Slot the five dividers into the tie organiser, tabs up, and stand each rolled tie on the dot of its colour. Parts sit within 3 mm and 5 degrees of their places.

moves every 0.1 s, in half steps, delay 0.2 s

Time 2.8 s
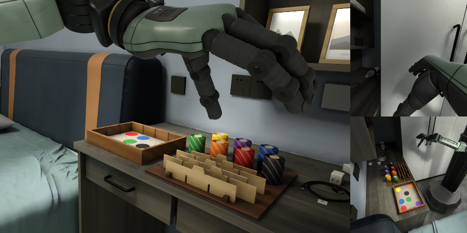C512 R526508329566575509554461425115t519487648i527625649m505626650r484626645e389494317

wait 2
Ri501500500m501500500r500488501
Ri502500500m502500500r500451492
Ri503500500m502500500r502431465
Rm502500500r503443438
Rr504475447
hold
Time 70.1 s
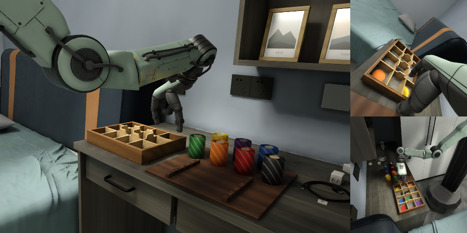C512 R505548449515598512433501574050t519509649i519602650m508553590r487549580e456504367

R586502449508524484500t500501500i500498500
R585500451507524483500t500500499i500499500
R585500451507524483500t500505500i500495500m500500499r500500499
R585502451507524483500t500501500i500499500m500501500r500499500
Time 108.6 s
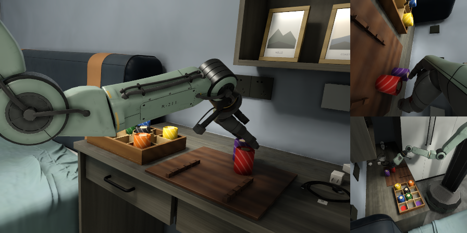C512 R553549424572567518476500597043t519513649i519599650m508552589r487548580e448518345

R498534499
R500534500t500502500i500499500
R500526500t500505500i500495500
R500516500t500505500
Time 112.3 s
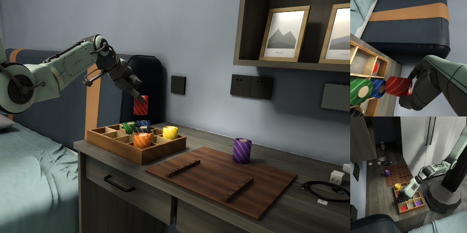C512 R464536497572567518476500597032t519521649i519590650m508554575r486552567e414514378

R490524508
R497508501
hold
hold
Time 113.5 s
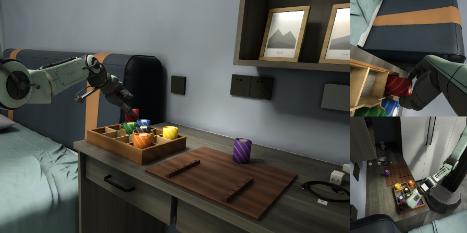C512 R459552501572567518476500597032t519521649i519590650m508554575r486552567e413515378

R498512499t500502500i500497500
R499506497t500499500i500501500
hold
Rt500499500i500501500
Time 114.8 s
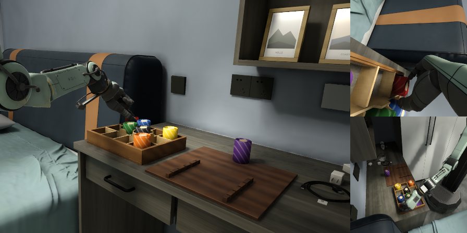C512 R461552500572567519475499597042t519514649i519598650m508553585r487549576e414516376

R593474449
R597488447
R596494448m500500501
R596498446
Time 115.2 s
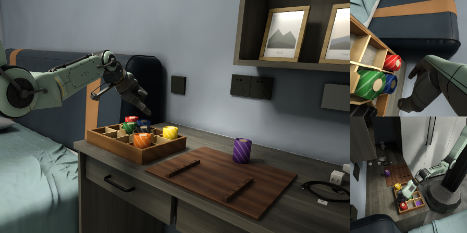C512 R482544488571568519475499597043t520513649i519600650m508552589r487548579e422518370

R596500446499502502500
R597500447
R597500447
R596500446
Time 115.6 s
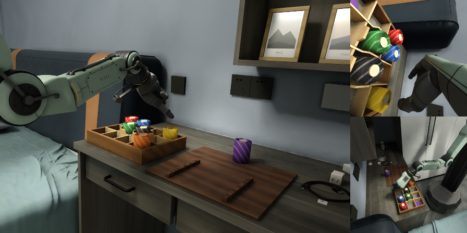C512 R501544477571568518476499597043t520513649i519600650m508552590r487548579e430518365

R596500446
R596500446
R596500446
R594500447
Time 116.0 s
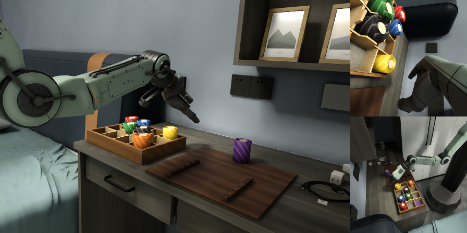C512 R525544464571568518476499597043t520513649i519600650m508552590r487548579e439517362

R594502447
R594506447
R591512449
R572518459
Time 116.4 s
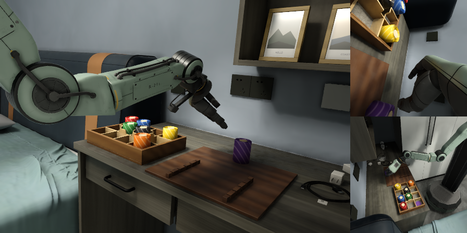C512 R543544453571568518476500597043t520513649i519600650m508552590r487548579e450513359

R546522473
R520518487
hold
hold
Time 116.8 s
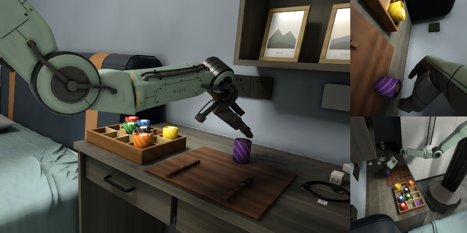C512 R557549445571568518476499597043t520513649i519600650m508552590r487548579e456509358

hold
R500514500497500501500
R499526502
R499532502
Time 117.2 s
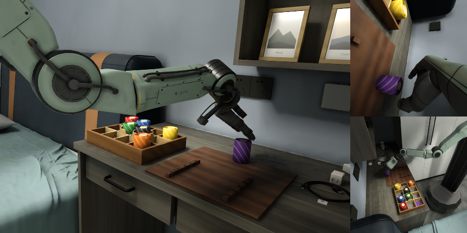C512 R557550445571568517476500597043t520513649i519600650m508552590r487548579e456509358

R500534500t500502500
R498526499t500505500i500496500
R498516499
Rt500504500
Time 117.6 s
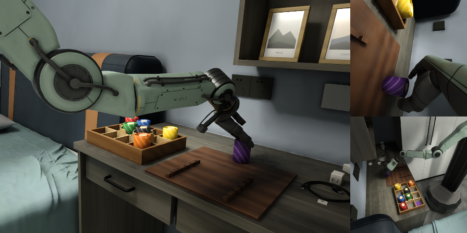C512 R557557445571568517476501597041t520515649i519599650m508552590r487548579e456509358

R500502500t500504500i501495500
Rt500504500i501494500
Rt500504500i500494500
Rt500499500i500498500
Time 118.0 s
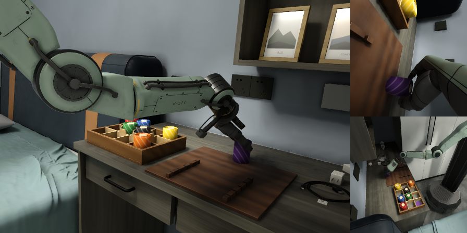C512 R557558445571568517476501597033t520520649i520593651m508552590r487548579e456509358

Rt500503499i500495499m500500499
R500496500t501508499i501492499m500500496r500500497
R497478501t501510499i501491499r500500496
R493456503t501511499i501491499m500500496
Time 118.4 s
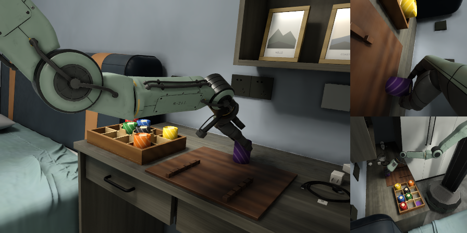C512 R557557445571569517476501597032t520521649i520590650m508552587r487548578e456509358

R477434506t500510499i501490499m500500496r500500497
R457420510m500500496r500500497
R437428516m500500496r500500497
R419444521m500500496r500501497
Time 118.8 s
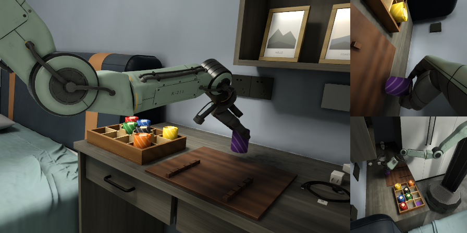C512 R552544447571568517476500597031t520521649i520590650m508552583r487548574e453511358

R405464524
R400478525m500500497r500501497
R397490526
R397496526m500501498r500501498
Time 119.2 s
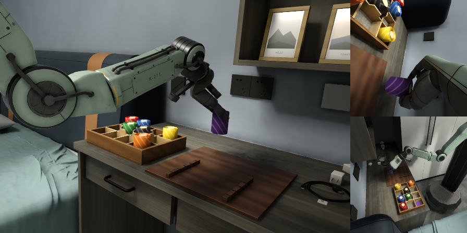C512 R532535451571568517476501597031t520521649i520590650m508552578r487549570e442517357

R397498526
R398500524m500501499r500502499
R398500524
R397500526
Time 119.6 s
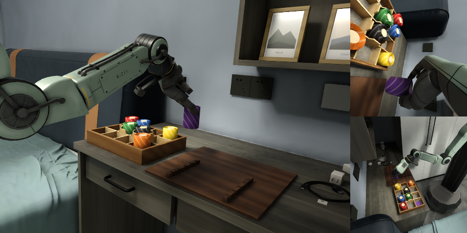C512 R510535457571568517476501597032t520521649i520590650m508554576r487551568e430522356

R397500526
R398500524
R400500525
R400500525
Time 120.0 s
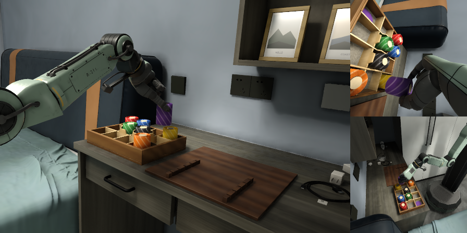C512 R487535463571568517476501597032t520521649i520590650m508554576r487552568e420525354

R398500524
R397500526
R397504526
R400506525
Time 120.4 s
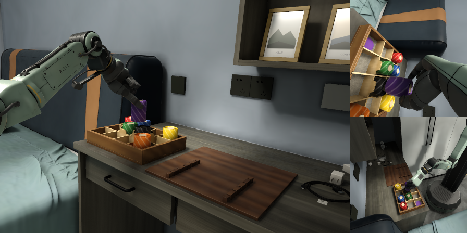C512 R462535469571568517476501597032t520521649i520590650m508554576r487552568e412526355

R401514523501500503500
R409522522
R432528515
R460530510
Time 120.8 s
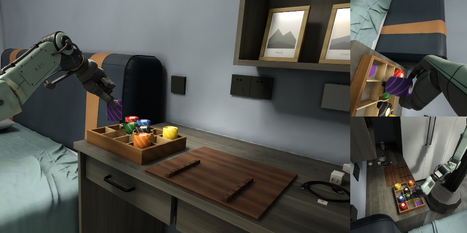C512 R443538474571569517476500597032t520521649i520590650m508554576r487552568e406526356

R483520503
R497508501
hold
hold
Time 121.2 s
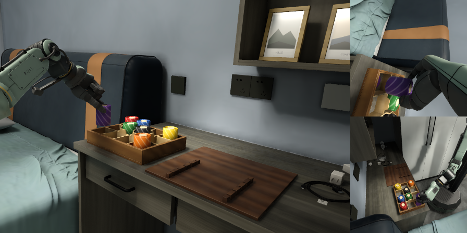C512 R438542475570569517476500597032t520521649i520590650m508554576r487552568e404527355

R498506499
R498514499
R500526500
R500538500
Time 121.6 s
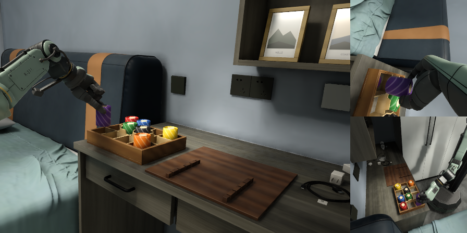C512 R437544475570569517476500597032t520521649i520590650m508554576r487552568e404527355

R501550498
R500552500
R500542500
R498528499t500508499i500493499
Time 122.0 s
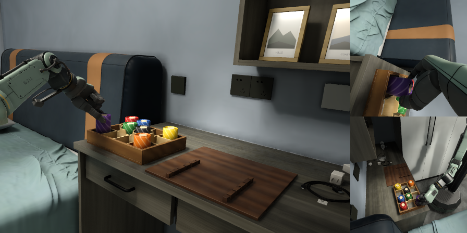C512 R438555475570569517476500597032t520521649i520590650m508554576r487552568e404527352

R499514497t500503500i500498500
R500504500t500499500i500501500
hold
Rt500499500
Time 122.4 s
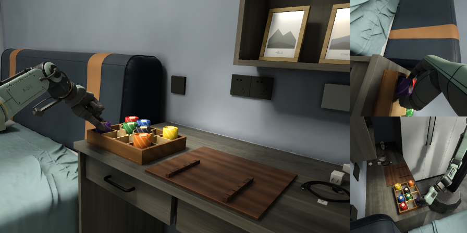C512 R437558475570569517476500597033t519520649i519591651m508554576r487552568e404528352

Rt500499500i500501500
Rt500497500i500503500
Rt500499500i500502500m500499503r500499502
R500484500t500497500i500504500m500499505r500498505
R498462499t500495500i500506500m500500507r500497507
R483440496t500493500i500507500m500500507r500498507
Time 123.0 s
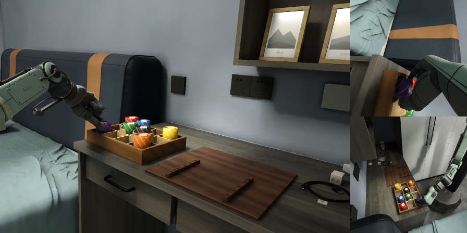C512 R437555475570569517476500597039t519516649i519596650m508553580r487550572e404528352

R461426491m500500507r500499506
R436426484m500500505
R419438478r500500502
R410450477m500500502r500500501
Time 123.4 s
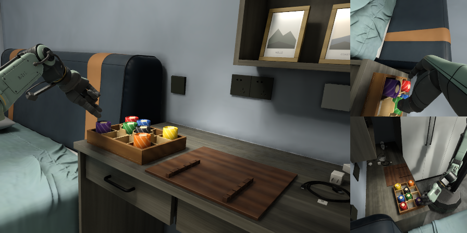C512 R429542473570569518476500597047t519511649i519601650m508553588r487548578e402527353

R407458477
R419468481
R438478485
R465488491
